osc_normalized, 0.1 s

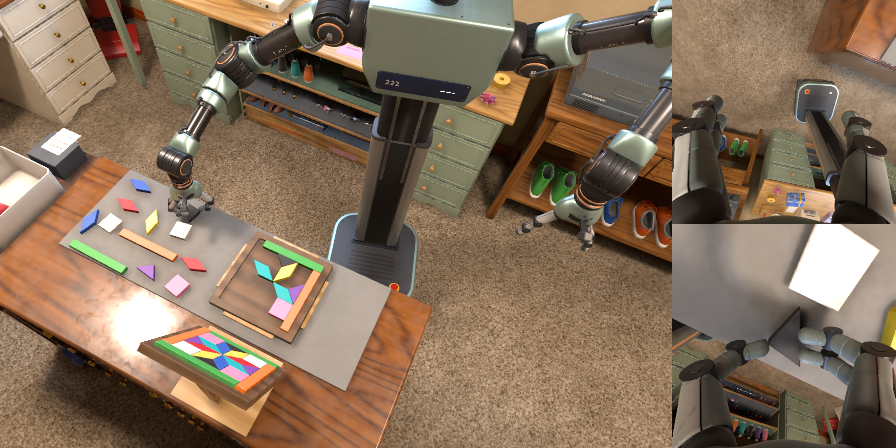R 342 -604 921, 0 0 -100, 35 -94 0, 29, tips 0 -24 130, 12 22 131, -12 22 130. L 411 361 1226, 0 0 -100, 0 -100 0, 126, tips 0 75 145, 12 -74 147, -12 -74 147. Base. Camera 1034 -94 2084, -54 -5 -84, -18 98 6

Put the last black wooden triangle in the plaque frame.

[0.000, 0.000, 0.000, 0.000, 0.000, 0.000, 0.60, 0.000, 0.000, 0.000, 0.000, 0.000, 0.000, 0.000, -0.007, -0.005, 0.000, 0.000, 0.000, 0.000, 0.000, 0.000, -1.00, 0.000, 0.000, 0.000, 0.000, 0.000, 0.000, 0.000, 0.000, 0.000, 0.000, 0.000, 0.000]
